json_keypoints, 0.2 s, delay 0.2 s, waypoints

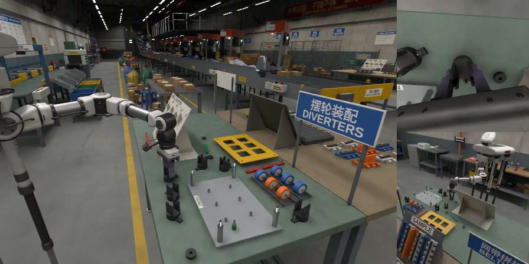R 784 82 43, 0 1 -100, -55 84 1, 35. Base. Camera 878 -722 534, 4 93 -36, 100 -4 -1
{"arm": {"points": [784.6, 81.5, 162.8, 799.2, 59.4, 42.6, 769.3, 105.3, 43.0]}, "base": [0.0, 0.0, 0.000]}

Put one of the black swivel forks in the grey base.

{"arm": {"points": [783.7, 61.5, 252.8, 798.5, 45.9, 132.6, 768.2, 78.8, 132.9]}}
